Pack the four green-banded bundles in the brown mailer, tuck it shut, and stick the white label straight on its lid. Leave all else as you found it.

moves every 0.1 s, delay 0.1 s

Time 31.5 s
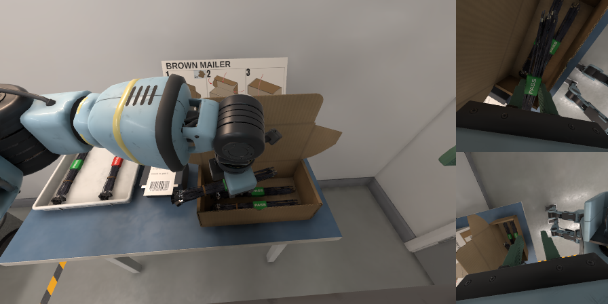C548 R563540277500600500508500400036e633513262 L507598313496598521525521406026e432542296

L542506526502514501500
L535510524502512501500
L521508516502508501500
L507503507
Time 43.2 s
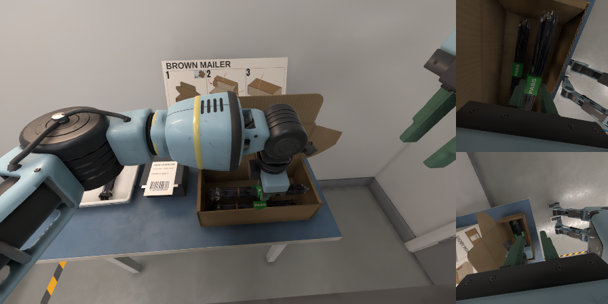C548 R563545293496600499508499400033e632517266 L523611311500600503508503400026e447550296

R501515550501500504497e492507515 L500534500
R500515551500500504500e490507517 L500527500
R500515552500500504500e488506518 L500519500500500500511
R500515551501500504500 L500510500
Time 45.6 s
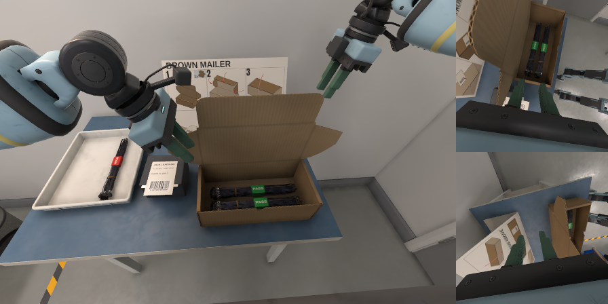C548 R562565362478597498508500400030e605526294 L476575319547588504508501400029e387547278

L468473522500500488500
L474477521500500490500
L481481518500500492500
L489488512500500495500
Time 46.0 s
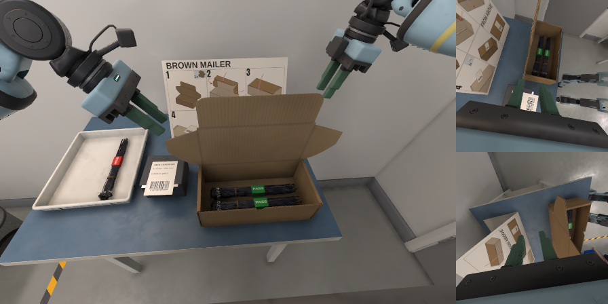C548 R562565362478597498508500400030e605526294 L464564328560580504508500400029e382547273

hold
hold
hold
hold
hold
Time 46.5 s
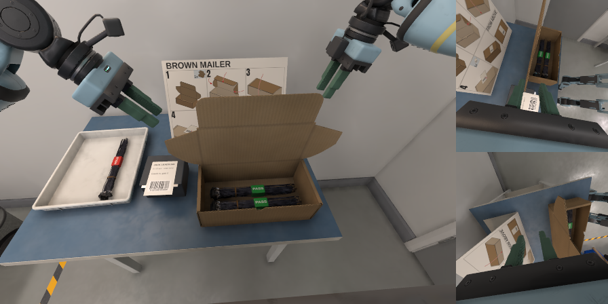C548 R562565362478597498508500400030e605526294 L463563329562579505508500400029e381547273

B495497500
B486491500
R502499498 B475483500
B466476500
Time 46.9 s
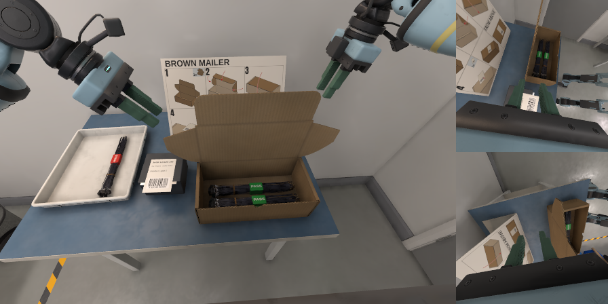C548 R562565362478598498508500400030e606526293 L463564329562579504508499400029e382547272

B460471500
B457469499
B457469499
B460472500
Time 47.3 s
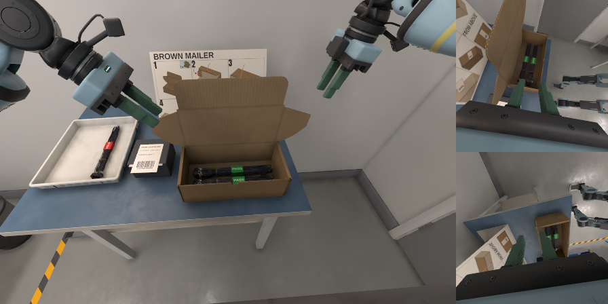C548 R562565362478597498508500400030e603526297 L463563329561579504508500400029e379547275

B466476500
B475482500
B486490500
hold
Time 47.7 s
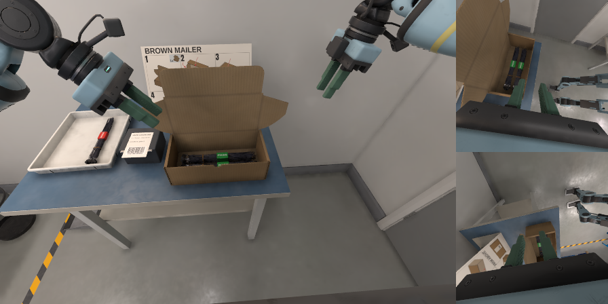C548 R562565362477597499508500400030e605527295 L463563329561579505508500400029e381547274

hold
hold
hold
hold
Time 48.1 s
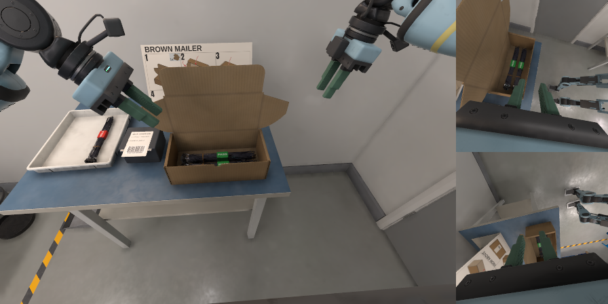C548 R562565362478597498508500400030e606526294 L463564329562579504508500400029e382547272

hold
hold
R486507511500500505500 L480500513
R473514521499500510500 L462500526
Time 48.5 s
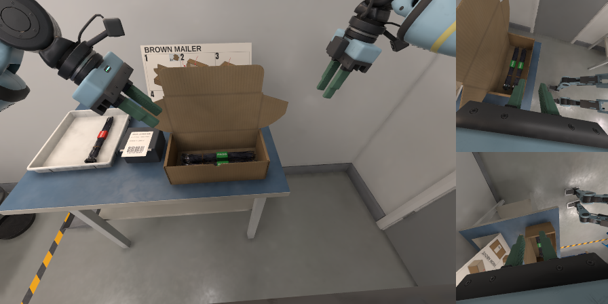C548 R562565363477597498508500400030e605526294 L462563330561579504507500400029e381547273

R468520524499500511500 L455503534
R470520522499500510500 L457507535
R476519516499500509500 L462510536
R482516510500500508500 L465513537
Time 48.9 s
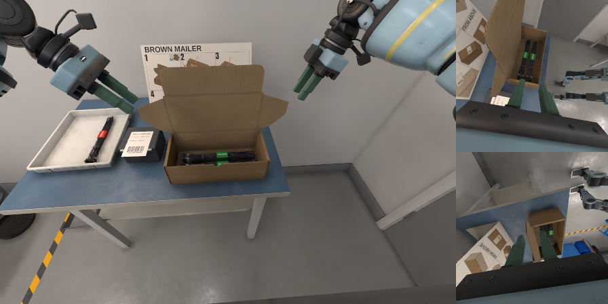C548 R547574373460592496508499400030e591534302 L441566346562578504508499400029e384547275

R491510505 L470518538e520495515
L476523537501499501500
L486526531
L497527523
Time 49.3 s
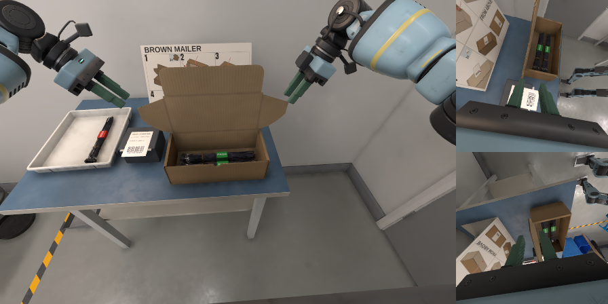C548 R545577374457590496508500400030e589536302 L430575361562578505508500400029e394546283

R500500500 L502519513
hold
L500501501
hold
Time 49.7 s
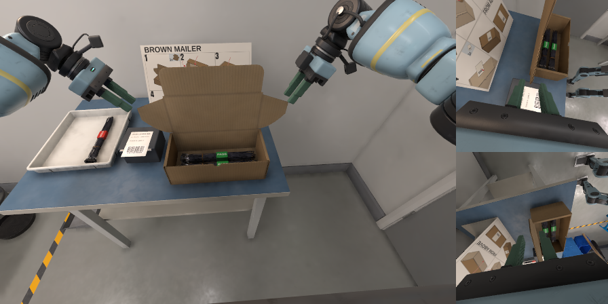C548 R545577374457590496508500400030e589536303 L431580364561579505508500400029e398547285

L501501500
R494507500 L506508500
R487515500 L511518501
R486519500 L513521501
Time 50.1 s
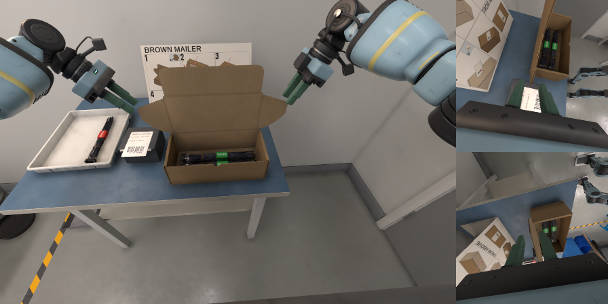C548 R543579374457590496508500400030e589537303 L432583365561579505508500400029e398548285

R490518500 L512517501
R494512499 L509510500
R497506499 L505505500
R499502500
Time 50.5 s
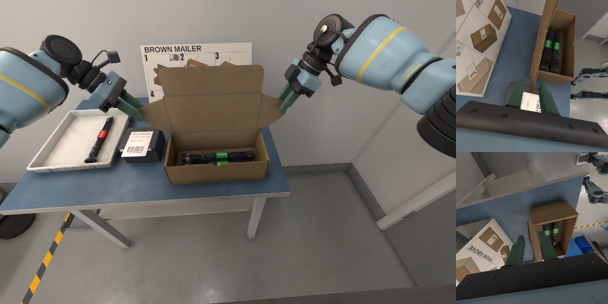C548 R539585374457590496508500400030e587540303 L437589365561579505508500400029e399553285

hold
hold
R500500500500500500470 L500500500500500500471
hold
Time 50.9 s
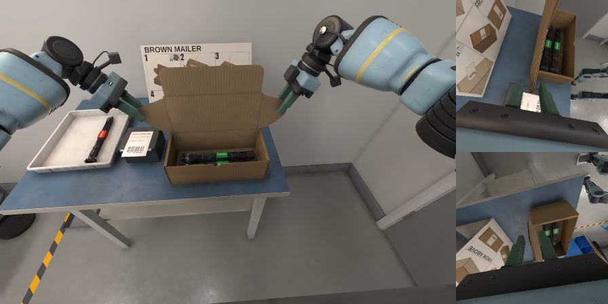C548 R539586374457590496508500400028e587541303 L437590365561579505508500400024e399553285

hold
hold
hold
R500500498500504500500 L500500498500496500500
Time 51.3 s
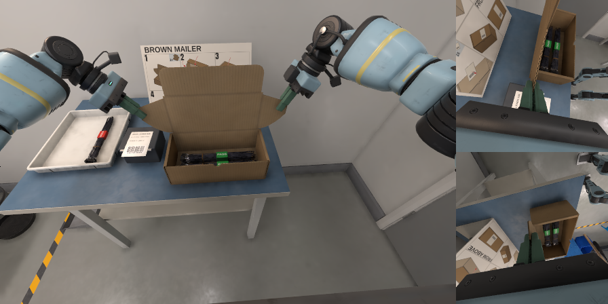C548 R539586374457590497508500400002e587541303 L437590365561579505508500400002e399553285

R500500495500509500500 L501500495500491500500
R499500493500513500500 L502500492500486500500e472506481
R499499491500517501500 L502500490500483500500e470505478
R498499490500518501500 L503500489500482499500e472505477
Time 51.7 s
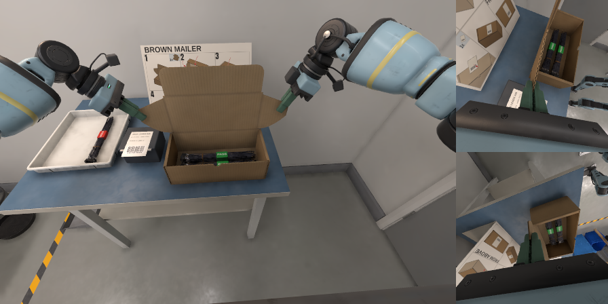C548 R539586371457590505489500401002e597540300 L438589362559579517528500404002e388555278

R497499490500519501500 L504500489500481499500
R497499491500519501500 L505500490500481499500
R496499491499519501500e513492493 L506500490500481499500
R495499492499519500500e510490493 L507500490499481500500
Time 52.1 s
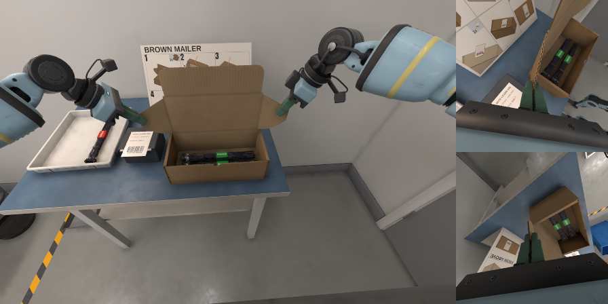C548 R538585367459590516464501407002e604539297 L439589358553579532551501414002e381556271

R495499492500519500500e508490494 L507500491499481500500
R494499492500519500500 L508500492499482500500
R493500492500519500500 L508501492499482500500
R493499493500519500500 L509501492500481500500
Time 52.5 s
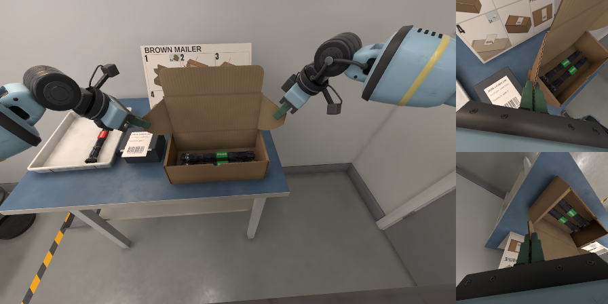C548 R535586363467590528435500424002e608534294 L443590354540579547576500435002e376555265

R493499494500519500500 L509501493500481500500
R492499494501518501500 L510501494500482500500
R492500494502518501500 L511501494501482500500
R491500494502518501500 L511502494501482499500
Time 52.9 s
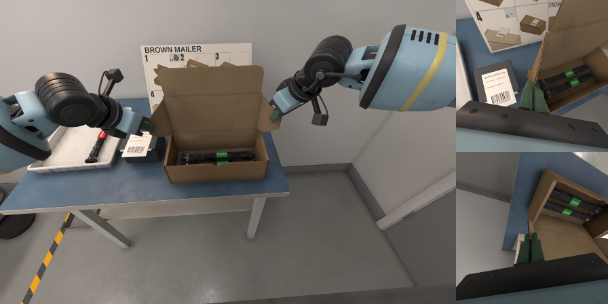C548 R532586360476589538416501445002e607531294 L447590351524578558592501460002e377556267

R491499494502518501500 L511502495501482499500
R490500495502519501500 L511503495501482499500
R490501496503519501500e487493506 L511503496502482499500e516503515
R490501496503518501500 L511503497502482499500
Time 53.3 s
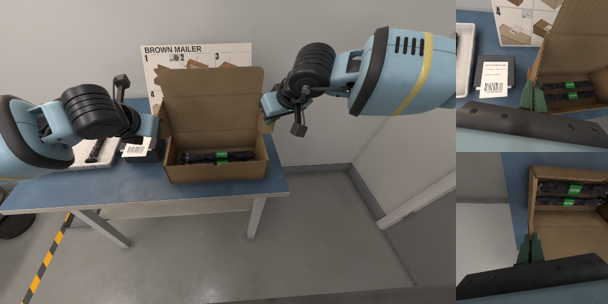C548 R529587358486588545405501469002e604530296 L451590349510576565599501484002e381558271

R490499497502517501500 L511502498501482499500
R491500497503516502500 L511503498502484499500
R492502497505514502500 L509504498504486499500
R494504495507510501500 L507506496506490500500
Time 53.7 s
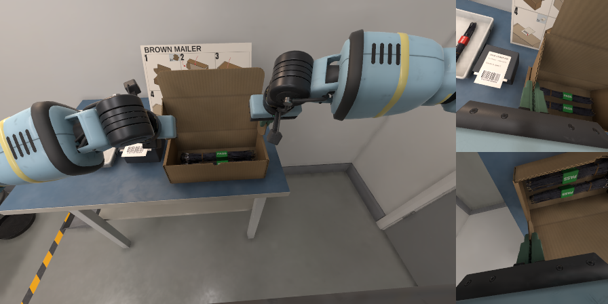C548 R526587356497586551400500494002e598528298 L456591348493572569599499511002e389560277

R496505494509505501500 L504508495508495500500
R498508492512502501500 L501511493512498501500
R499510490515500501500e505507499 L500513492515500502500e496513492
R500512490516499501500e504510500 L500515492516500502500e496515492
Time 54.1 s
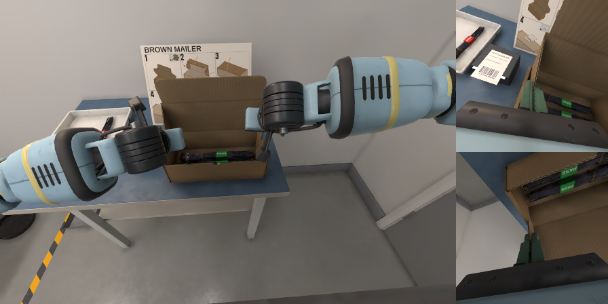C548 R525591353500573568400497503002e597531299 L458595345487557581598496518002e391567277

R499512490517499501500e502515501 L500516492516500502500e498518491
R499513491516499501500e500518502 L500517493515500502500e500519491
R499511493514499501500e498517502 L500515494514500502500e501517492
R498508496509499501500 L500512496508500502500
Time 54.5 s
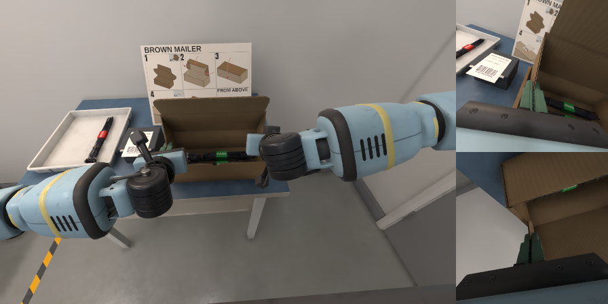C548 R525596349498554584400495502002e597538300 L458600343486535593598494517002e391574273

L500507498502500501500
hold
hold
R499499500500499500514
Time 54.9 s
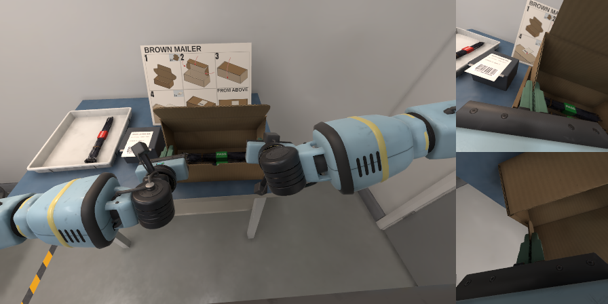C548 R525597349498551586400494502002e597540300 L458601342486532594598493517002e391575272

hold
L500502499
hold
R500495494499499499500
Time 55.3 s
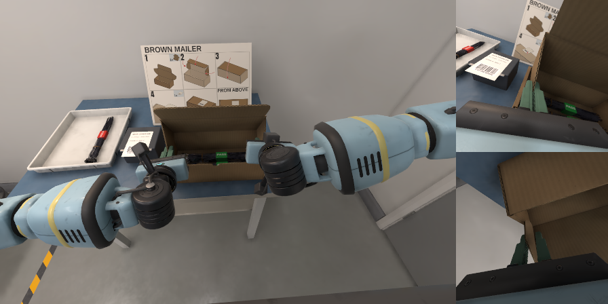C548 R525597349498551586400494501016e597540300 L458602342486532594598493517002e391575272

R500485478499498498500
R499477467498495496511e506482496
R498474469497491492500e505475495
R496473476496488489515e503471494
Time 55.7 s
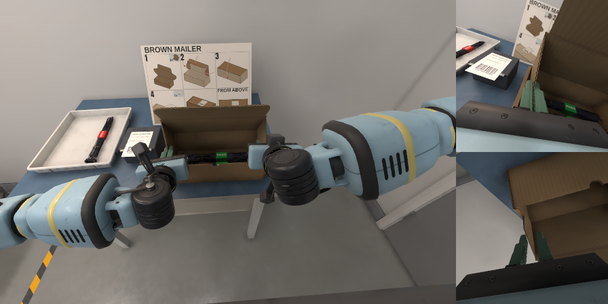C548 R525590339495553584400499495027e599536299 L458602342486533593598493517002e391575273

R494472483496487487500e503469493 Le500501500
R492469488496486487509e502467491
R490469491495486488500e501468490
R489469494495487488508e499469490
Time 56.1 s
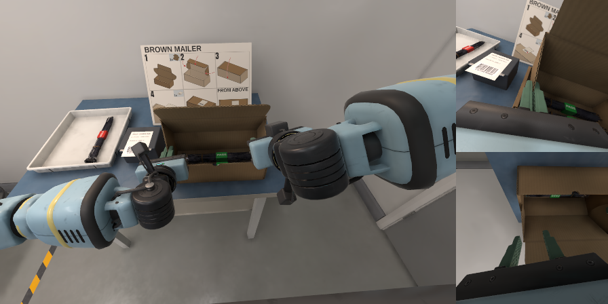C548 R521575331488561578406518471044e600518295 L458601342486533593598493517002e391575272

R487468498496487488500
R486469501496487488509
R485470504495487488500
R483471506495486488507
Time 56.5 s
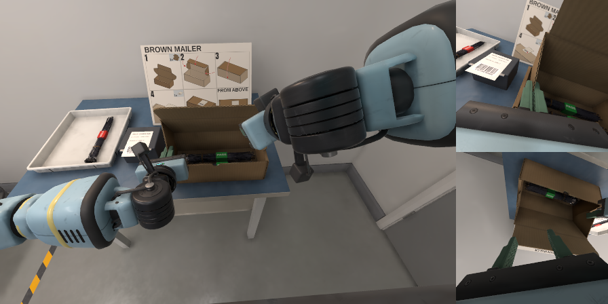C548 R516563330485567573417531454061e599509292 L458601342486533593598494517002e391575272

R482473509496486488500e485479495
R481475511496486488500e483483498
R479478513496486488500e479489502
R477483516496487488500e475493505
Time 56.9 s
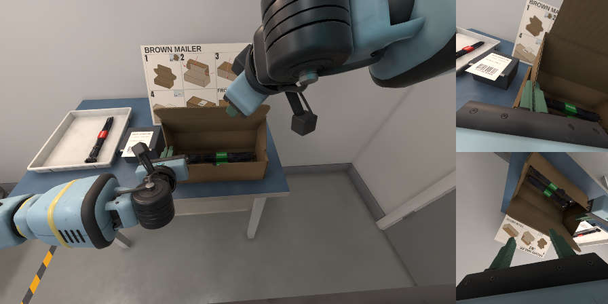C548 R506550335484576563438542434068e591500290 L458602342486533593598494517002e391576272

R476488519496487488500e471496507
R475492520496486488500
R475498521496486488500
R475503521496486488500
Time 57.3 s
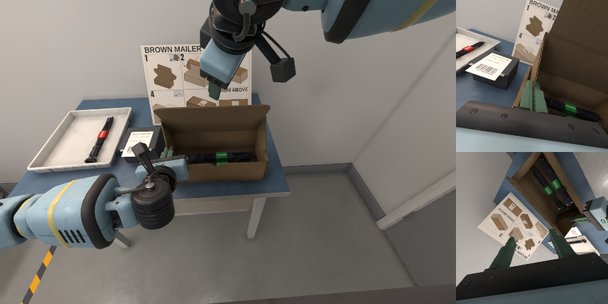C548 R495546343486582555461546420068e577500294 L458602342486532594598494517002e391576272

R475508520496486488500
R476512520496487488500
R477516519496487488500
R477519517497486488500
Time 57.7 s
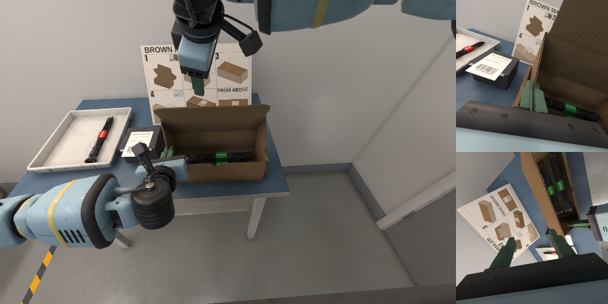C548 R484551352491588547487545412068e560505297 L458602342486533594598494517002e391576272

R478520515497486488500
R482517511497489490500
R491509506498494495500
R498502502
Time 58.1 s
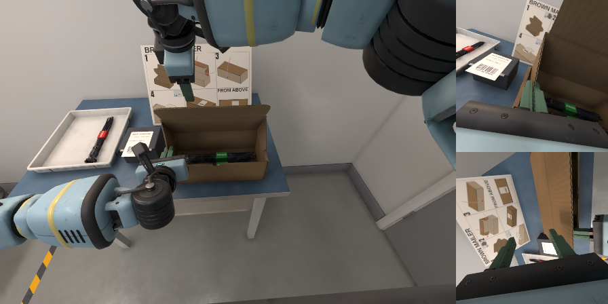C548 R476558356497591542507542409068e547511298 L458602342486532594598494517002e391576272

hold
hold
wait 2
R500500501
hold
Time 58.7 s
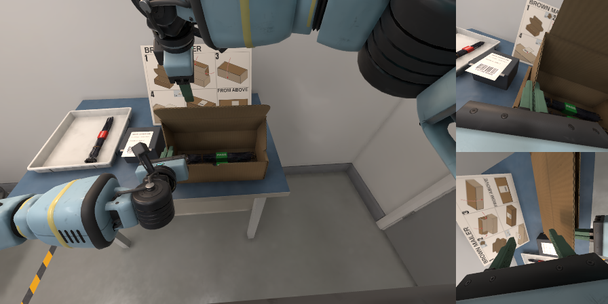C548 R476558357496591542508542410068e546512298 L458602342486533594598494517002e391576272

R500500501
hold
hold
R500503491500501500500
R500506483500502500500
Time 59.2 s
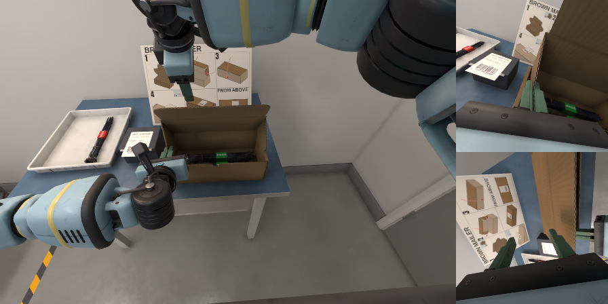C548 R476558356496591542507542410068e547511298 L458602342486533594598494517002e391576272

R501509482500502500500
R501513484498501500500
R501517486495500500500
R501521488493500499500
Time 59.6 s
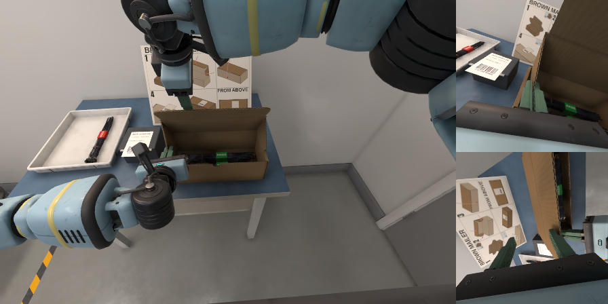C548 R477562349497591541505541409068e550511299 L458602342486532594598494517002e391576272

R501525491492500499500
R501528494491500499500
R500530498490500499500
R500530502489500499497
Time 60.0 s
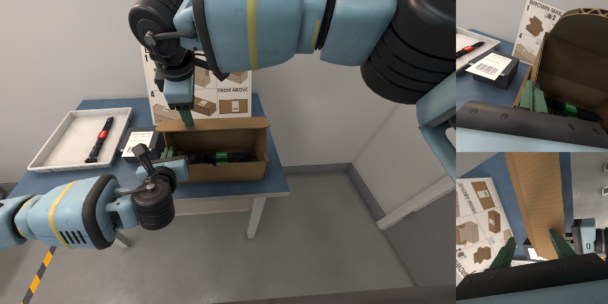C548 R477572345498596528506528404068e548518301 L458602342486532594598494517002e391576272

R500528504489500499500
R500525507490500499497
R500521507490500499500
R501517507490500500500 L500500500500500501512
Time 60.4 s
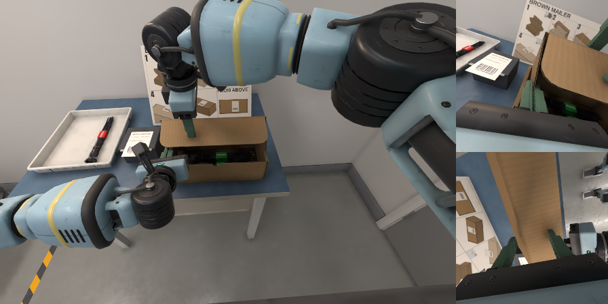C548 R477582347500599511506511401062e542527302 L458602342486533593598494517002e391576273

R501511505494500500500
R501506503
L501500501500500500500
R501503502501500500497 L501500499
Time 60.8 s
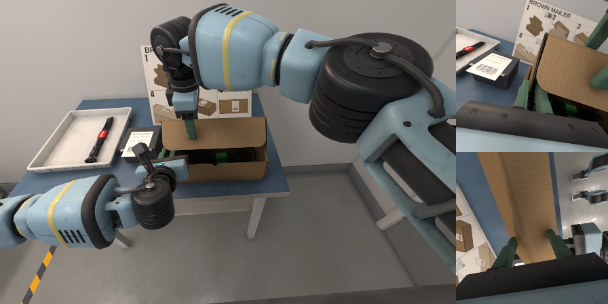C548 R477585348500600503506503400062e539530301 L458602342486533593598494517014e391576273

R501504502504500500500 L502496487
R501505501508500500500 L503491474e498500498
R501507499512500500500 L504488465500500501500e498500499
R501510497516500501496e518487502 L504488463500501504503e500501500
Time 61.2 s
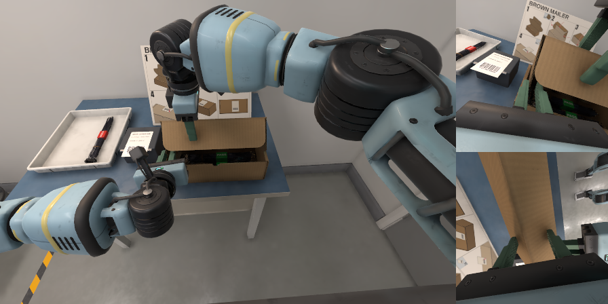C548 R477586347499600508506508401060e542529302 L459600336486533593598494517014e391576272

R501512497517500501500 L498495475500502509500e497498499
R500511497518500501497 L491501491500504514500
R500512498518499501500 L487505499500505517500
R500512498517499501500 L486506501500505518503
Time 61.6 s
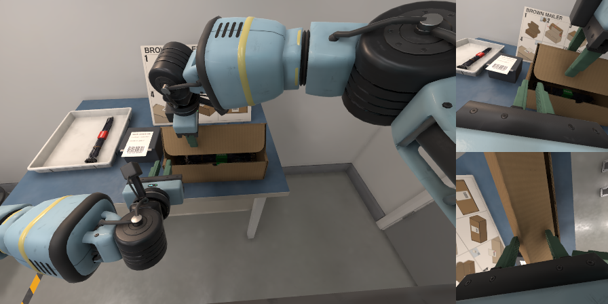C548 R477589345498595532505532405053e548523303 L458597325486531594599507513017e389575271

R500512498517500500497 L486506503500504517500
R500513498517500501496 L487506504500504517500e491489498
R500512498516499501500 L487506503500505517500e491488498
R500511498515499501500 L487506503500505517504
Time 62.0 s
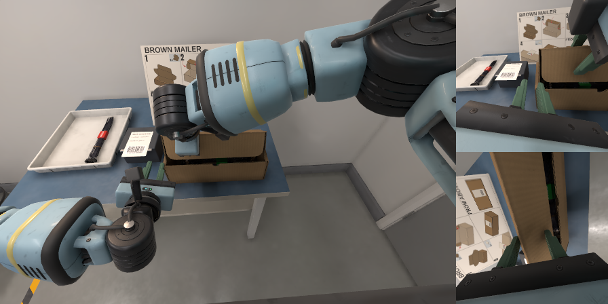C548 R477594344496582557505557418050e548520301 L451600326485526595593536505020e383569269

R499511498513500501500 L487506504499505517500
R499510498509500500497 L487505505500505517500
R500506498498500499508 L487505505500505517500
R500503498487500499505 L487505504500504517500e493490497
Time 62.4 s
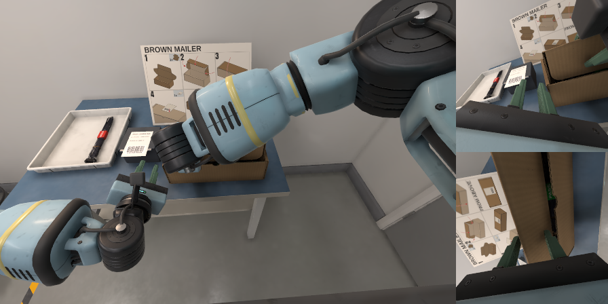C548 R477598342496572569504570428049e546520301 L446602327486523596583556499024e380567267

R500501499482500499500 L487505504500504517500e494490497
R500503498481500499508 L488505505500505517500e493490496
R501504497482500499500 L487506506500505517500e493491495
R501503495482500499505 L487505506500505517500e494492496
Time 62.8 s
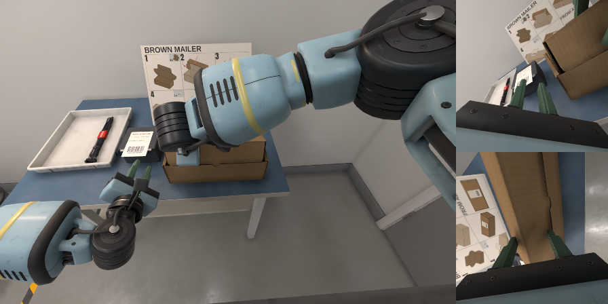C548 R477598341497587548505548413063e549522302 L440604329487519597562578493024e377561265

R501507493481500499500 L487505505500504517500e494492496
R501510493482500499500 L487504506500504517500
R500512494487500499500 L488503507500505516500
R500516495491500499500 L488504507499505517500
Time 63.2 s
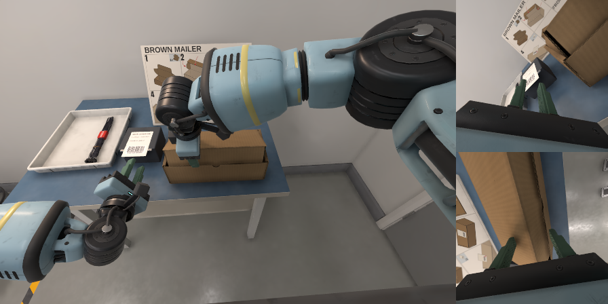C548 R477601338498597525506525403068e549528303 L434606332490516598539591489024e374558263

R500515497494500499500 L488503507500505517500e493499491
R500515499496500499500 L489502507500504517500e493500491
R500516500 L488502507500504517500e492499490
R500515500 L489501508500505515500e494500490
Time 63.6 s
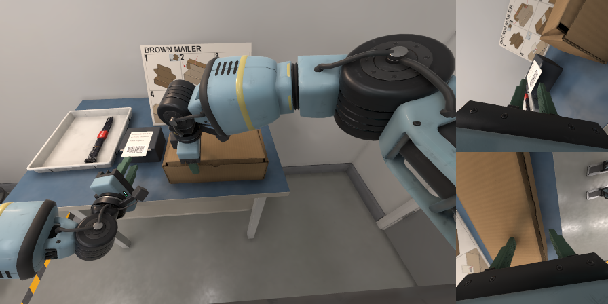C548 R477606337499598518506518402068e548532304 L429607335493515599513598486024e371557259

R501511500 L493501505500503509500e495500493
Le499501498
hold
hold
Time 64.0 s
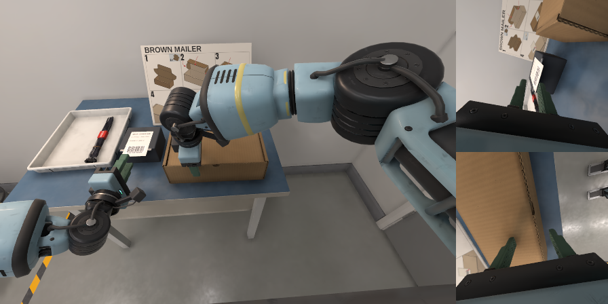C548 R477608337499598519506519402068e547533304 L427607337495514599501599486024e370557257

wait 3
L500501501
hold
hold
L500500501500500501500
hold
R501496500 L499506507
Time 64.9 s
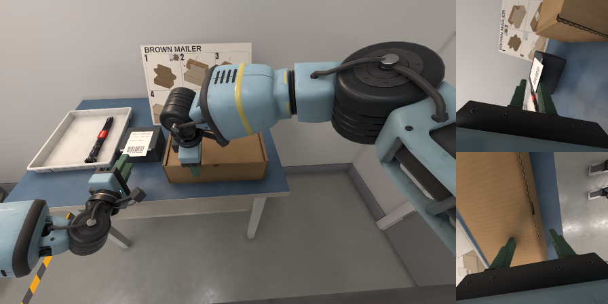C548 R477608337499598519506519402068e548533304 L427607337495514599501599486024e370557257

R501479500 L499515517
R507471506498500500489 L499516524
R518481513 L498510524
R527492518498500500483 L499505518
